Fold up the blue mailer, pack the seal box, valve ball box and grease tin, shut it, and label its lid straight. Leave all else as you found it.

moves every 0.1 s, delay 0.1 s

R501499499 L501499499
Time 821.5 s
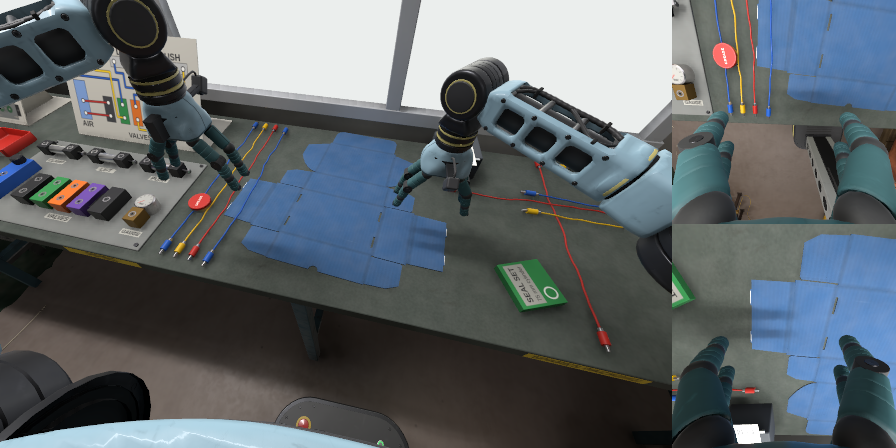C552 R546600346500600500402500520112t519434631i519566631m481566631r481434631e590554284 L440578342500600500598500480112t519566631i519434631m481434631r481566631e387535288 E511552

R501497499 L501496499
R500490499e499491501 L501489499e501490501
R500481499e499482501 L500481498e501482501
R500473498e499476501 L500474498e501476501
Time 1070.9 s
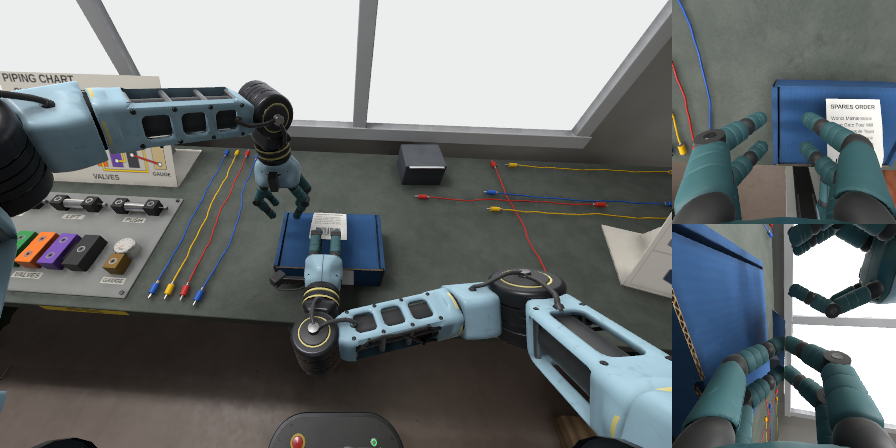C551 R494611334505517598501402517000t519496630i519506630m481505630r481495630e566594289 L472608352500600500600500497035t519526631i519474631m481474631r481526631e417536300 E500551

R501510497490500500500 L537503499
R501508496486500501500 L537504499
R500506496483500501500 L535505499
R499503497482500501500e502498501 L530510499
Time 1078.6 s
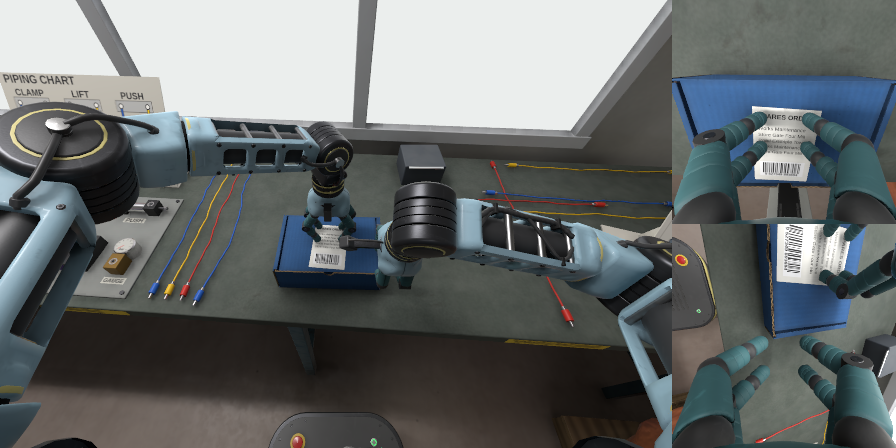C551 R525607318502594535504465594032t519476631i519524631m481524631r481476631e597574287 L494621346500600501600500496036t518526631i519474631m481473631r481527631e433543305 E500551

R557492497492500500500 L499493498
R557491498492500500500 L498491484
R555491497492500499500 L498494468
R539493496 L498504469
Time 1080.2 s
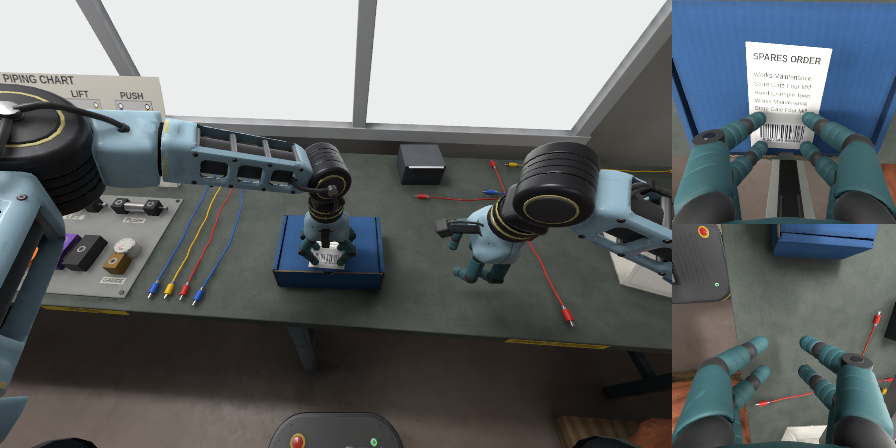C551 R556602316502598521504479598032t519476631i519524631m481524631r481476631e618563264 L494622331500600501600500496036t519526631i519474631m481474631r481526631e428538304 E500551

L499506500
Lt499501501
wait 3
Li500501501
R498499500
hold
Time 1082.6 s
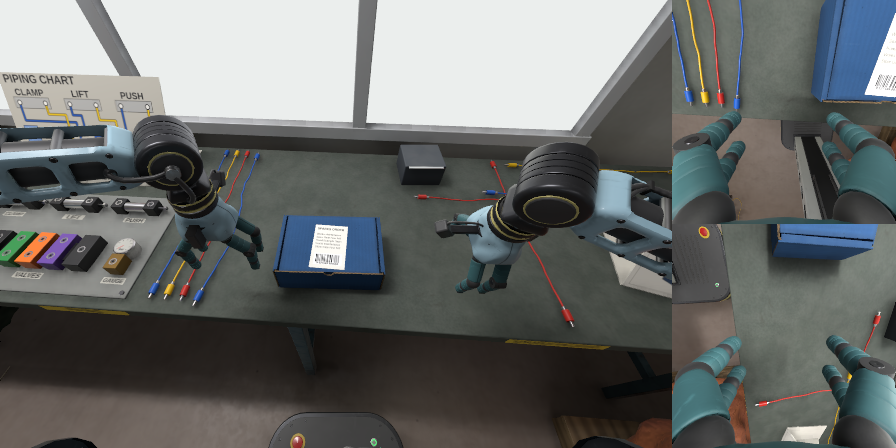C551 R556603315501598521504479598089t518448631i519552631m481552631r481448631e618563264 L446603318501600501600499498089t518552631i519447631m481447631r481552631e386533277 E500551

L461495487
hold
L495499498
L500499500500499501500
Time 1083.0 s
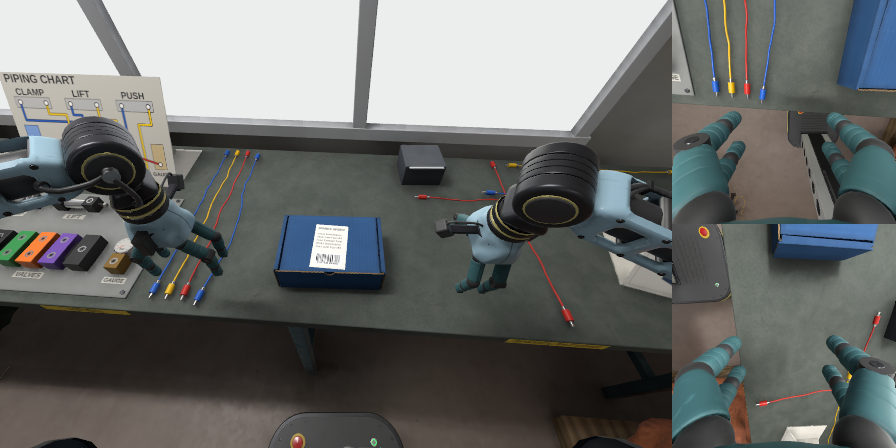C551 R556602316502598521504479598089t518448631i519552631m481552631r481448631e619563264 L434602314501600500600499499089t518552631i519447631m481447631r481552631e377539264 E500551

hold
hold
hold
hold
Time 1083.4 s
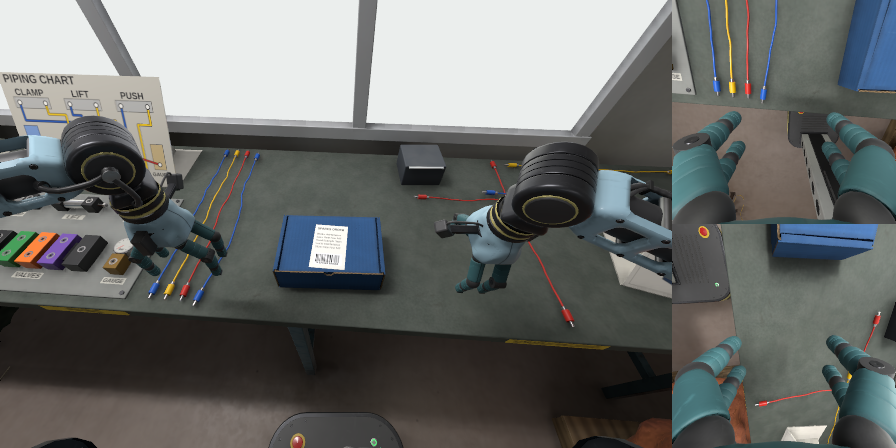C551 R556603315502598521504479598089t518448631i519552631m481552631r481448631e618563264 L433601314500600500600500500089t518552631i519447631m481447631r481552631e376539264 E500551

hold
R501500498
hold
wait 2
R500499499
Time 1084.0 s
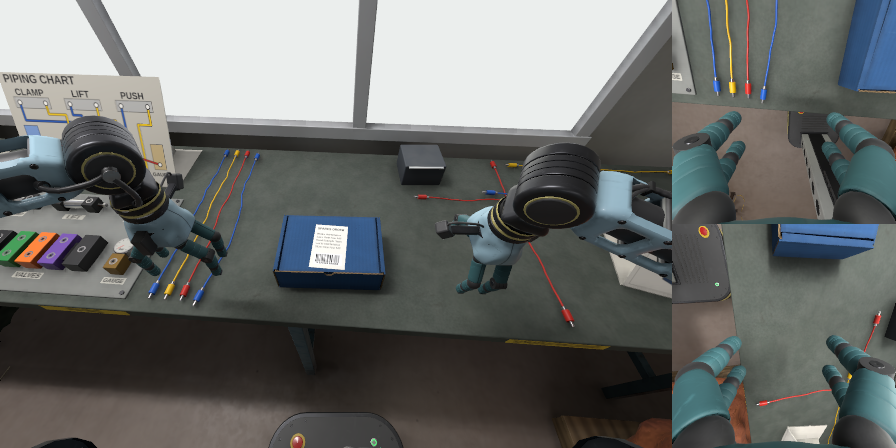C551 R556603315502598521504479598089t518448631i519552631m481552631r481448631e619563263 L433601314500600500600500500089t518552631i519447631m481447631r481552631e376539264 E500551

hold
hold
hold
hold
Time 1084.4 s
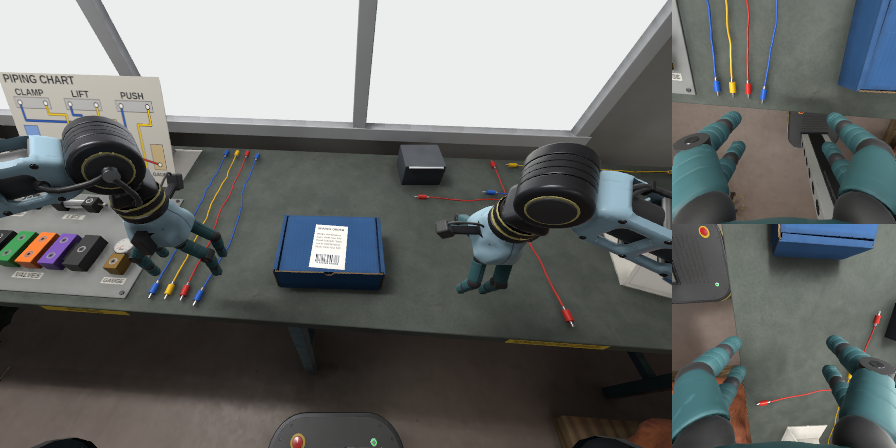C551 R556602315502598521504479598089t518448631i519552631m481552631r481448631e619563263 L433601314500600500600500500089t518552631i519448631m481447631r481552631e376539264 E500551

hold
hold
hold
hold
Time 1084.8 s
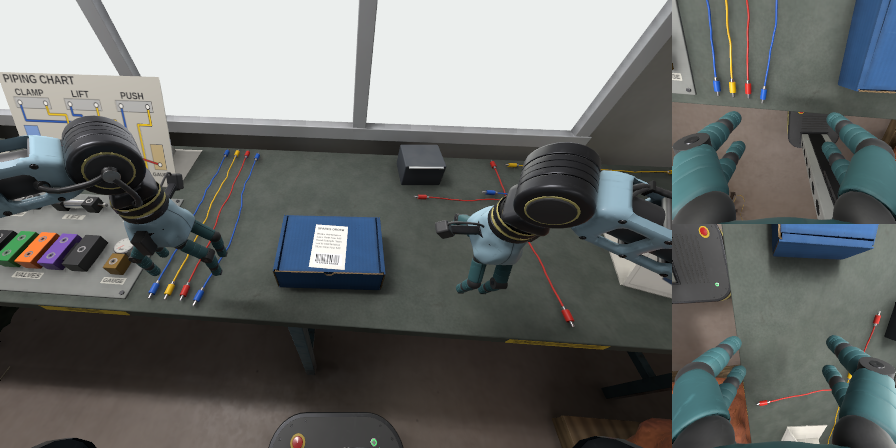C551 R556602315502598521504479598089t518448631i519552631m481552631r481448631e619563263 L433601314500600500600500500089t518552631i519447631m481447631r481552631e376539264 E500551

done
